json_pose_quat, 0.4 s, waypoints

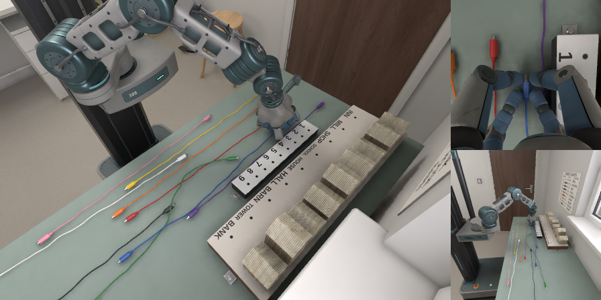R 562 245 765, 3 34 -94, 64 -73 -24, 22, tips 0 -21 157, 21 0 157, 0 21 158, -21 0 157. Camera 841 -270 1404, -43 41 -80, 74 68 -5
{"arm": {"position": [0.562, 0.245, 0.765], "rotation": [0.157, -0.927, -0.333, -0.072], "gripper": 0.022, "thumb": [0.000, -0.021, 0.157], "index": [0.021, 0.000, 0.157], "middle": [0.000, 0.021, 0.158], "ring": [-0.021, 0.000, 0.157]}}

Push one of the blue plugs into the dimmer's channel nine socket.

{"arm": {"position": [0.562, 0.244, 0.761], "rotation": [0.157, -0.926, -0.336, -0.072], "gripper": 0.023, "ring": [-0.021, 0.000, 0.158]}}
